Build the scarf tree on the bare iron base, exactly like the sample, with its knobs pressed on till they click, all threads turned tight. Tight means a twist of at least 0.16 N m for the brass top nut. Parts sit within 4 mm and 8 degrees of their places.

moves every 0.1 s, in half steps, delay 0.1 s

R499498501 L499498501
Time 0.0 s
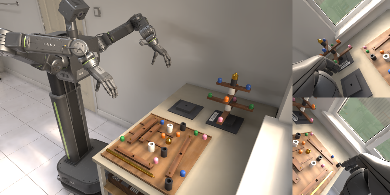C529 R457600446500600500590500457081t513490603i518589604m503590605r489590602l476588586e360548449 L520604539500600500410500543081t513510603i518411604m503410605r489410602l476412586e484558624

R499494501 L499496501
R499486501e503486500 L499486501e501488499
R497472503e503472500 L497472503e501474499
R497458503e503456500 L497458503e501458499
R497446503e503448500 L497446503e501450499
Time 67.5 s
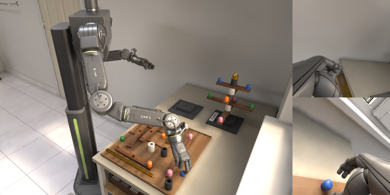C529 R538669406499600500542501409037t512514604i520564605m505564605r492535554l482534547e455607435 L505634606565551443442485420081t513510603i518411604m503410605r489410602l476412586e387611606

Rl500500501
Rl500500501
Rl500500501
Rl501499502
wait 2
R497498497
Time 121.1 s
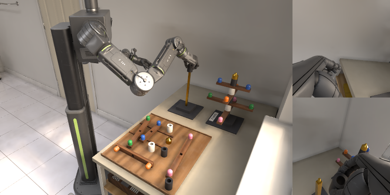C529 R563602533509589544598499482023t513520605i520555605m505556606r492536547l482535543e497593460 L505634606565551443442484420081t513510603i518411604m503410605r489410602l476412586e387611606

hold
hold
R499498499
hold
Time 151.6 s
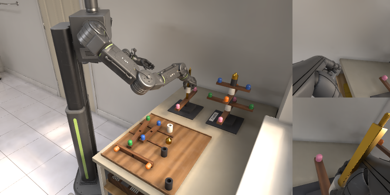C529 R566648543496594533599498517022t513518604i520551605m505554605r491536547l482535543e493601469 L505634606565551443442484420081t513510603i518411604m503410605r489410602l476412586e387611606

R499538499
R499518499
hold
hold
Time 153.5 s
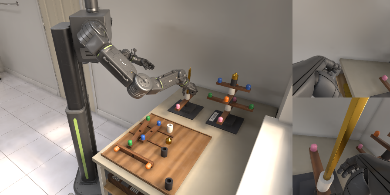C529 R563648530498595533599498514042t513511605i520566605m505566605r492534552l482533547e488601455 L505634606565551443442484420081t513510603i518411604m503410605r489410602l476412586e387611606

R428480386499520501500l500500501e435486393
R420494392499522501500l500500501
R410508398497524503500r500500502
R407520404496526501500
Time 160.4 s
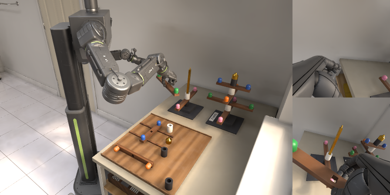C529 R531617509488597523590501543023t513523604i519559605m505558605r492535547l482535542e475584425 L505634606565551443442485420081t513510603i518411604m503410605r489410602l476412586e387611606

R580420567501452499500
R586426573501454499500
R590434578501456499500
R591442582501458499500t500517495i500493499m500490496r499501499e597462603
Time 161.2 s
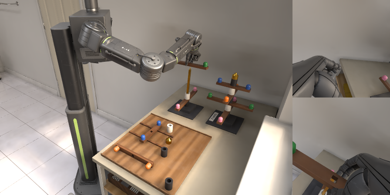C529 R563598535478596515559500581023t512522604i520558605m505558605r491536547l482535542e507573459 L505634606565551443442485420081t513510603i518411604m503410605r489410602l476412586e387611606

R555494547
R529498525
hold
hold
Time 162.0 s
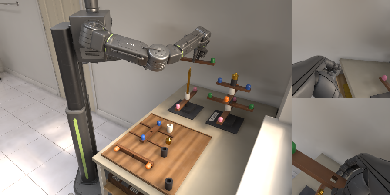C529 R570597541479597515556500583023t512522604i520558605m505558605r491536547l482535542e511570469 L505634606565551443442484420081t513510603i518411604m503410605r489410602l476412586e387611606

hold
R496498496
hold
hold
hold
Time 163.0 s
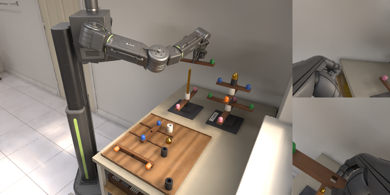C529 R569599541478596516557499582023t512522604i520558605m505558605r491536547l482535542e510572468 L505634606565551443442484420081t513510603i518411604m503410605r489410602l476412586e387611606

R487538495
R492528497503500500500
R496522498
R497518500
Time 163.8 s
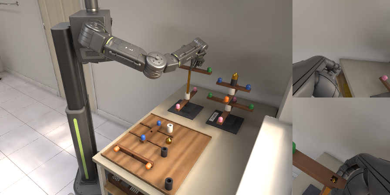C529 R567610540477595519556497583023t512522604i520558605m505558605r491536547l482535542e507579467 L505634606565551443442484420081t513510603i518411604m503410605r489410602l476412586e387611606

hold
hold
hold
R497520500
R497544500500498500500
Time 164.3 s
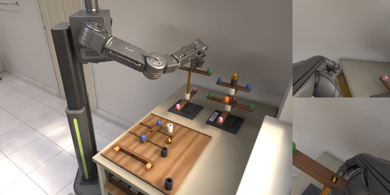C529 R567611540477595519556497582023t512522604i520558605m505558605r491536547l482535542e507579467 L505634606565551443442484420081t513510603i518411604m503410605r489410602l476412586e387611606

R497574500
R497592500500496500500
R499604499
R497608497
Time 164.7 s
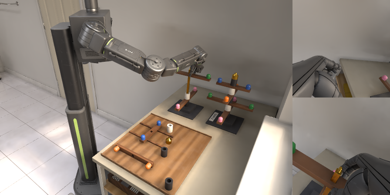C529 R567624540476595519555498583023t512522604i520558605m505558605r491536547l482535542e505585470 L505634606565551443442484420081t513510603i518411604m503410605r489410602l476412586e387611606

R496608498
R496604498500500500500
R497586500
R497566500
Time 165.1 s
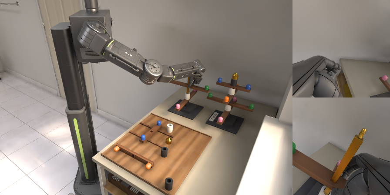C529 R567643540476595519555498584023t512522604i520558605m505558605r491536547l482535542e503591477 L505634606565551443442484420081t513510603i518411604m503410605r489410602l476412586e387611606

R499538499
hold
hold
R497504497
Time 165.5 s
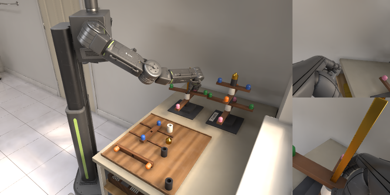C529 R567649540476595519555497584023t512522604i520558605m505558604r491536547l482535542e502592480 L504634606565551443442484420081t513510603i518411604m503410605r489410602l476412586e387611606

hold
hold
R497502497t500509498i499496499m500494498
R497500497500498500500t499500500i499500500m500499500
Rt500499500i500501500m500501500
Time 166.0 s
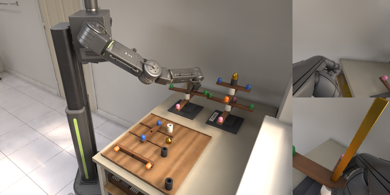C529 R567649540476595519555497584023t512522604i520558605m505558604r491536547l482535542e502592479 L504634606565551443442484420081t513510603i518411604m503410605r489410602l476412586e387611606

R499498499t500499500i500502500m500502500
Rt500498500i501502500m500502500
R499492499t500498500i500503500m500503500
R506474492499502499500t500493500i500505500m500505500r500499503l500499503e509484489
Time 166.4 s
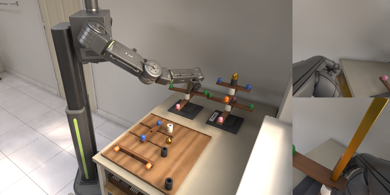C529 R567649540476595518554497584028t512520604i520561605m505560605r491536547l482535542e503592479 L505634606565551443442484420081t513510603i518411604m503410605r489410602l476412586e387611606

R513456482499506499500t500494500i500504500
R514450459496510498500r500498506l500498505
R503458439494514497500r500499503l500499503
R490474419492518494500
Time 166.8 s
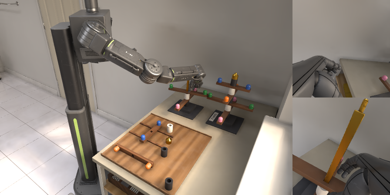C529 R569643536477596518557498582038t512514604i520565605m505565605r491534551l482533546e503589472 L505634606565551443442484420081t513510603i518411604m503410605r489410602l476412586e387611606

R480488412493520493500r500500502l501500501
R477504409492520491500r500500503l501500501
R477522417492520491500r500500502
R485548440492520491500r500500502l500500501
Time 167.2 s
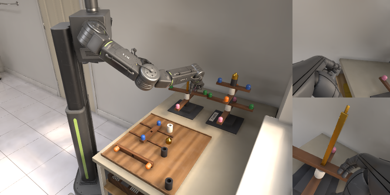C529 R567641522484597515566499575039t512514604i520565605m505565605r491534554l482533548e497591456 L504634606565551443442485420081t513510603i518411604m503410605r489410602l476412586e387611606

R492570466493520490500l500500501e475522479
R498586486493520490500l500500501
R500592494493518490500l500500501
R501594501493518490500
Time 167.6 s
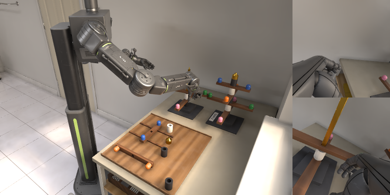C529 R566653515491599513575498567039t512514604i520565605m505565605r491534555l482533549e493595454 L505634606565551443442484420081t513510603i518411604m503410605r489410602l476412586e387611606

R503594509493518490500
R509588521493518490500
R515580536493516490500
R520566544495514491500
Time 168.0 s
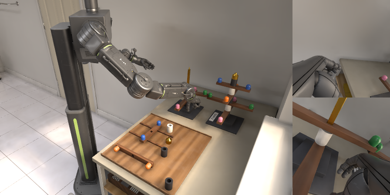C529 R568669517497599510581497558039t512514604i520565605m505565605r491534555l482533550e492601463 L504634606565551443442485420081t513510603i518411604m503410605r489410602l476412586e387611606

R518550546496510493500
R512530533
hold
hold
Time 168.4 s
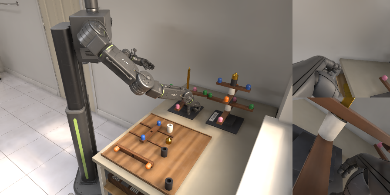C529 R571677524501600508584495554039t512514604i520565605m505565605r491534555l482533550e493603474 L505634606565551443442484420081t513510603i518411604m503410605r489410602l476412586e387611606

hold
hold
hold
R496498501
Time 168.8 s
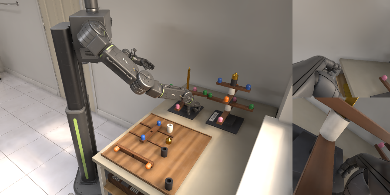C529 R571678524501600508584495554039t512514604i520565605m505565605r491534555l482533550e493603474 L505634606565551443442484420081t513510603i518411604m503410605r489410602l476412586e387611606

R493498504
R489498505
R487498507
R487498507
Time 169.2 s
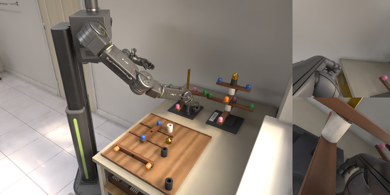C529 R570677525501600508584495554039t512514604i520565605m505565605r491534555l482533550e493603474 L505634606565551443442484420081t513510603i518411604m503410605r489410602l476412586e387611606

R487500507
R489500505
R487498507
R487498507
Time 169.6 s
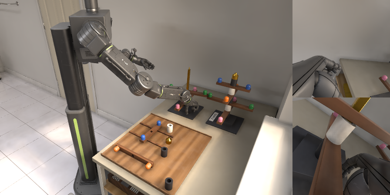C529 R569678526501600507584495554039t512514604i519566605m505565605r491534555l482533550e492604473 L505634606565551443442484420081t513510603i518411604m503410605r489410602l476412586e387611606

R486498508500500500500
R486498511i502497500
R483498514
Ri502495500
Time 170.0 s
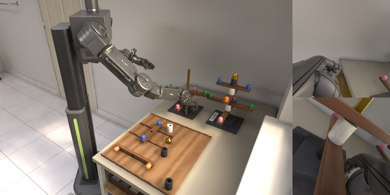C529 R568678526502600507585495553041t512514604i517569605m505565605r491534555l482533550e491605472 L505634605565551443442485420081t513510603i518411604m503410605r489410602l476412586e387611606

R484498512i503494499
Ri504492499
Ri505491499
hold
Ri505489499
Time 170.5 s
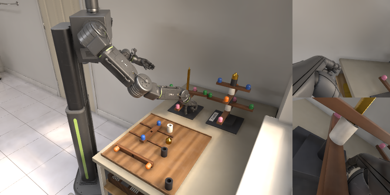C529 R567678526502600507585495552041t512513604i517570605m505565605r491534555l482533550e490605471 L505634605565551443442485420081t513510603i518411604m503410605r489410602l476412586e387611606

Ri505488499
R485498514i505487499
R483498516501496501500i505486499
R480498519504496502500i505486499
R475498521506494503500i505485499
R474498522507494504500i505484499
R471498525i506482498
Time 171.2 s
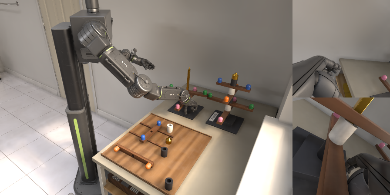C529 R567678526501600509586494551042t512513604i517570605m505565605r491534555l482533550e490605471 L505634605565551443442485420081t513510603i518411604m503410605r489410602l476412586e387611606

R471498525504494504500
R470498526i505481497
R470498526i505480497
R470498526i505479497
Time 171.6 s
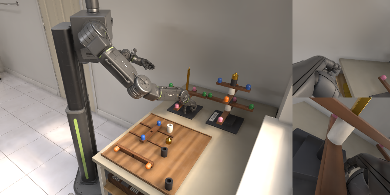C529 R565678527500599511586495551041t512513604i518570605m505565605r491534555l482533550e489606471 L505634605565551443442485420081t513510603i518411604m503410605r489410602l476412586e387611606

R470498526i505478496
R470498526
R471498525i505478496
R474498522i504477496
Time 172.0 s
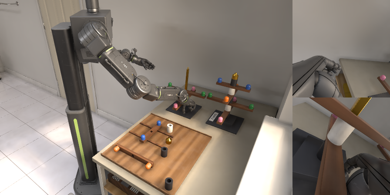C529 R564678528500599511586495551041t512513604i518569605m505565605r491534555l482533550e488607470 L505634605565551443442485420081t513510603i518411604m503410605r489410602l476412586e387611606

hold
Ri504477495
hold
hold
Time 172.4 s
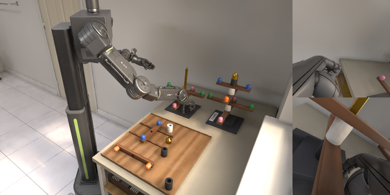C529 R564678529500599511586495551039t512513604i521566606m505565605r491534555l482533550e488607470 L505634605565551443442485420081t513510603i518411604m503410605r489410602l476412586e387611606

Ri501479494
hold
hold
Ri499482495
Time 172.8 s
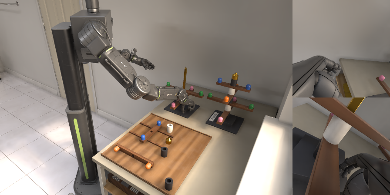C529 R563678530499599511586495551038t512513604i523562605m505565605r491534555l482533550e488607471 L505634605565551443442485420081t513510603i518411604m503410605r489410602l476412586e387611606

hold
Ri498485496
hold
Ri499488497
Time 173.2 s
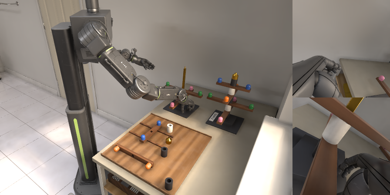C529 R563678530499599511585495552036t512513604i523559604m505565605r491534555l482533550e488607471 L505634606565551443442484420081t513510603i518411604m503410605r489410602l476412586e387611606

Ri499490498
Ri499492498
Ri499493498
Ri499495499
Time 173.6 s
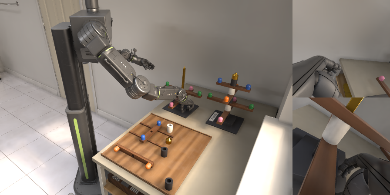C529 R562678530499599511585495553035t512514604i522557604m505565605r491534555l482533550e488607471 L505634606565551443442484420081t513510603i518411604m503410605r489410602l476412586e387611606

Ri500496499
Ri500498500
Ri500499500
Ri500501500
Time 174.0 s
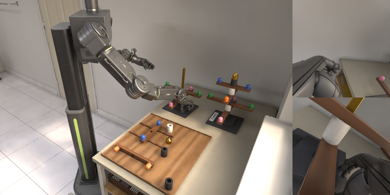C529 R562678531499599511585495553035t512514604i521557604m505565605r491534555l482533550e488607471 L505634606565551443442484420081t513510603i518411604m503410605r489410602l476412586e387611606

Ri500502500
R495492489t500496500i501508500m500504500
R495478466t500494500i501511501m500506501
R486460439i500512500e487486425
R467444416i499507500e473480393
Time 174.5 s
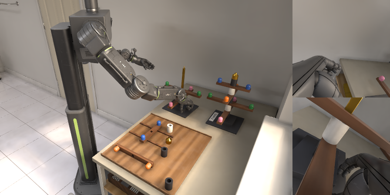C529 R561676529499599511584495554043t512511604i522565605m505568605r491534555l482533550e488607468 L505634606565551443442484420081t513510603i518411604m503410605r489410602l476412586e387611606

R452442397504500502500i498502500
R444452382507500504500
R444464374510500507500
R446474370510500510500
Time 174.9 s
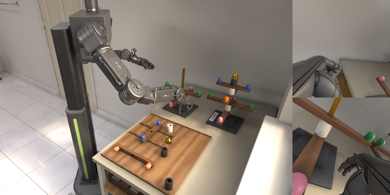C529 R554667510498599513584495553051t512508604i520571605m505571606r491534555l482533550e479601444 L504634606565551443442485420081t513510603i518411604m503410605r489410602l476412586e387611606

R447480368512502513500
R446484367515502513500
R446486367515502513500
R447490365515502513500
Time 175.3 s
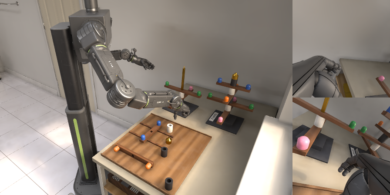C529 R544664489492598520585496552051t512508604i520570605m505571606r491534555l482533550e470592428 L505634606565551443442484420081t513510603i518411604m503410605r489410602l476412586e387611606

R447492365517502515500
R447492365518504513500
R447492368517504512500
R447494368515502510500
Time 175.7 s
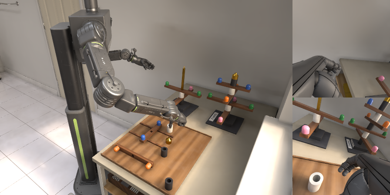C529 R535662466484594530586498551051t512508604i520570605m505571606r491534555l482533550e460586419 L505634605565551443442485420081t513510603i518411604m503410605r489410602l476412586e387611606

R447494368514502512500
R447496368512502510500
R452500383510502507500
R459512404e490498495
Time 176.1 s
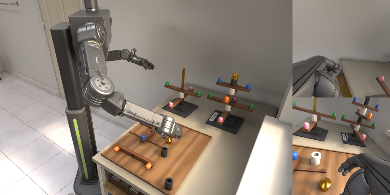C529 R526662443479590537587500549051t512508604i520570605m505571606r491534555l482533550e454583416 L504634605565551443442485420081t513510603i518411604m503410605r489410602l476412586e387611606

R471516437503500503500
R483512467
R493504490
hold
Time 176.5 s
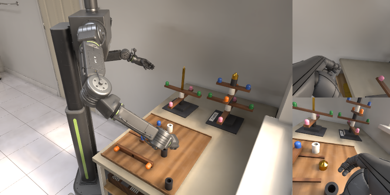C529 R522664433478589540587500549051t512508604i520570605m505571606r491534555l482533550e454583416 L504634605565551443442485420081t513510603i518411604m503410605r489410602l476412586e387611606

hold
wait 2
R500498503
R498498504
hold
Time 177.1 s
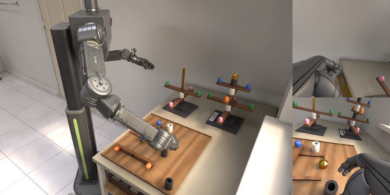C529 R522664433478589539587500549051t512508604i520570605m505571606r491534555l482533550e454583416 L505634605565551443442485420081t513510603i518411604m503410605r489410602l476412586e387611606

R498498504
hold
hold
R498516507t500506500i500495500m500495499
R498536513
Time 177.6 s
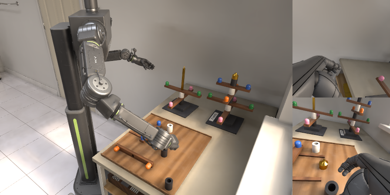C529 R522664433478589539587500549050t512508604i520570605m505571606r491534555l482533550e454583416 L504634605565551443442485420081t513510603i518411604m503410605r489410602l476412586e387611606

R495550515i500495500m500495500
R494552517t500504500i500495500m500495500
R494540511t500504500i500495500m500495500
R494526508t500504500i500495500m500495500
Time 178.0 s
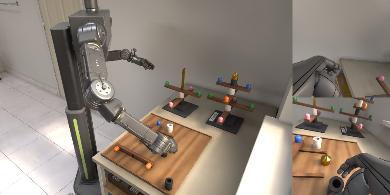C529 R521672435478589540587500549038t512514604i520564605m505564605r491534555l482533550e455589419 L505634605565551443442485420081t513510603i518411604m503410605r489410602l476412586e387611606

Rt500504500i500495500m500495500
Rt500504500i500495500m500495500
Rt500504500i500495500m500495500
Rt500504500i500495500m500498500
